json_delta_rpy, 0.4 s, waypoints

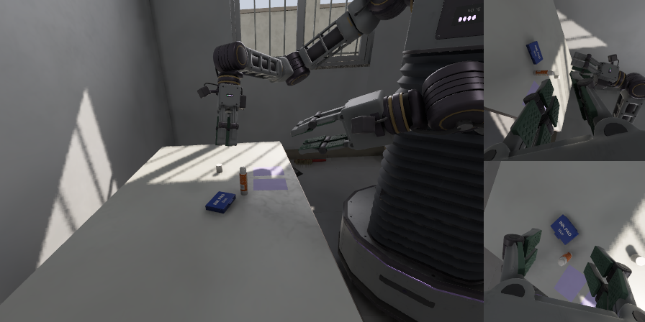R 569 -452 167, 33 18 -93, -51 -79 -33, 80. L 539 -218 216, 13 -92 -36, 25 -33 91, 30. Camera 947 17 358, -63 -67 -39, -72 70 -5

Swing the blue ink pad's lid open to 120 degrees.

{"right": {"position": {"x": 61.0, "y": 22.0, "z": -28.3}, "rotation": {"roll": -11.8, "pitch": 7.0, "yaw": 22.7}}, "left": {"position": {"x": 7.1, "y": -28.2, "z": -13.4}, "rotation": {"roll": 2.5, "pitch": -8.8, "yaw": 0.2}}}
